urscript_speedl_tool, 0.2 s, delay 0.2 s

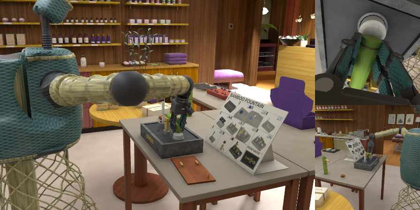R 99 480 1396, -11 96 25, -93 -1 -36, 30. Base. Camera 606, 0 26 97, 100 0 0

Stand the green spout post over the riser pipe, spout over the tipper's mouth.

speedl(in_tool([0.000, 0.000, 0.000, 0.00, 0.00, 0.00]), a=5)
rq_move(147)
set_base([0.000, 0.000, 0.00])
